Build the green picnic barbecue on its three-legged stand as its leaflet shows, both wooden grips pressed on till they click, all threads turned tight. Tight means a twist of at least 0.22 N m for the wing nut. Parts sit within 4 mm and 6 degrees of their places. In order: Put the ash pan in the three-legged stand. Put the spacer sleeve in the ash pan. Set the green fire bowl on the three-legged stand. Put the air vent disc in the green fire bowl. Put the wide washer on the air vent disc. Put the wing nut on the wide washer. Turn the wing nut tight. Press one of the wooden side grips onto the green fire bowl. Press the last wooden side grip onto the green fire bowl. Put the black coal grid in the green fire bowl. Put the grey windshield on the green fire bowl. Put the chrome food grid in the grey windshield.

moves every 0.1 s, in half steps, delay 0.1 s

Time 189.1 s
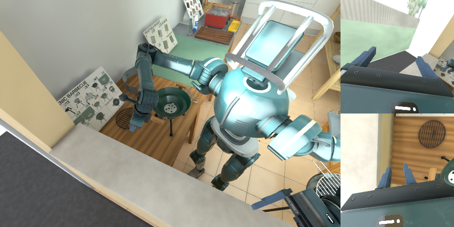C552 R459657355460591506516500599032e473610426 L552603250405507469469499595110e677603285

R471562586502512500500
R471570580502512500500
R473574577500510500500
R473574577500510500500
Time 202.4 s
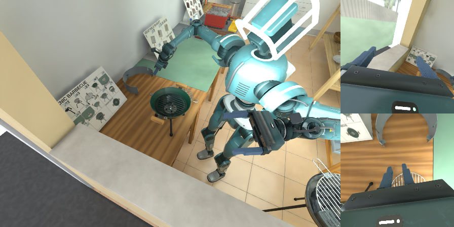C552 R473687489458590511527501596026e545629539 L544603313400507496496499600110e673603313

R456530598502494500500
R458530598502492500500
R458530598500492502500
R458530598500494502503
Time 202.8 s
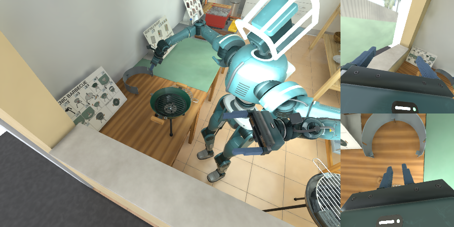C552 R464693510458590510522500598026e551631542 L544603313400507496496499600110e673603313

R458530598500494500500
R456530596502492500500
R458530596502492502500
R461528590500494502500
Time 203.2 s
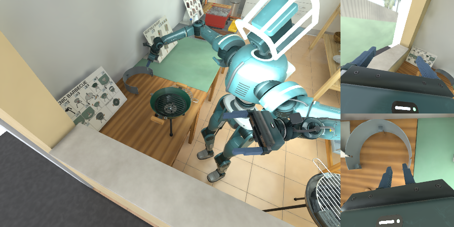C552 R454700531457590508517500599029e550631542 L544603313400507496496499600110e673603313

R468522572500496500500
R475516549502496500500e471500486
R486508525e484496493
Re494496498
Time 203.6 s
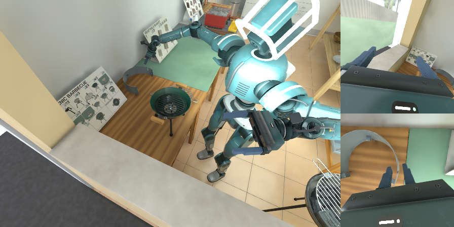C552 R448704545456590506514500599029e544632539 L544603313400507496496499600110e673603313

hold
hold
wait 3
R500502498
hold
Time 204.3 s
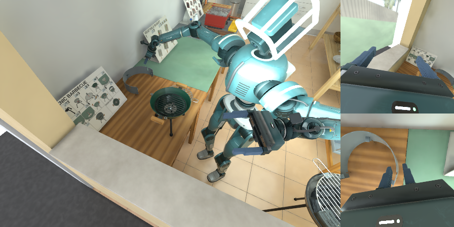C552 R448704545456590507514500599029e544632538 L544603313400507496496499600110e673603313

hold
hold
R492516500
R482534499498498500500
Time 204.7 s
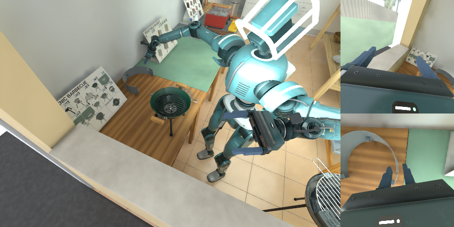C552 R448705545456589507514500599029e544632538 L544603313400507496496499600110e673603313

R476548499
R474550498500498500500
R476548499
R478544501
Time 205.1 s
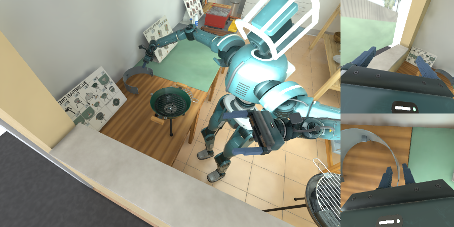C552 R443715544456590505513501599029e536635533 L544603313400507496496499600110e673603313

R482534503
R486526501
R492514502
hold
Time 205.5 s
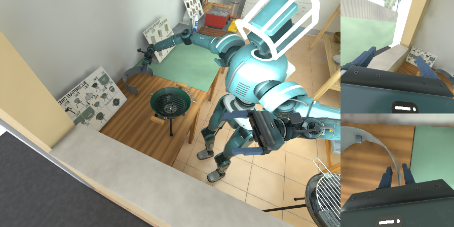C552 R439722545456590505513501599029e530640528 L544603313400507496496499600110e673603313

hold
hold
R500500500500500500471
hold
hold
